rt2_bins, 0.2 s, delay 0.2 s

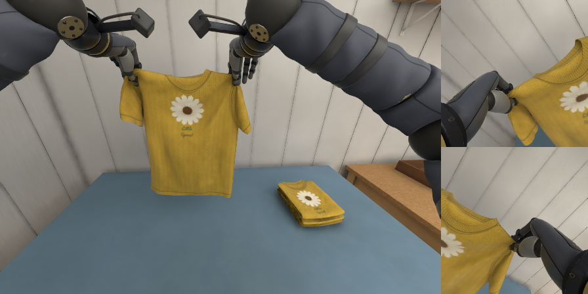R 620 -89 513, 57 0 -82, 82 0 57, 0, tips 14 46 124, 23 53 126, 4 45 124, -13 47 122, -28 49 110. L 618 164 513, 57 0 -82, -82 0 -57, 0, tips 10 -44 123, 22 -48 125, 4 -54 129, -12 -47 122, -28 -88 110. Base. Head -5 25. Camera 142 -8 538, 90 -8 -42, -9 -100 0

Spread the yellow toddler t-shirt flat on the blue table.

0 128 128 128 128 128 128 255 128 128 128 128 128 128 128 128 128 128 128 128 128 128 128 128 128 128 128 128 128 255 128 128 128 128 128 128 128 128 128 128 128 128 128 128 128 128 128 128 128 128
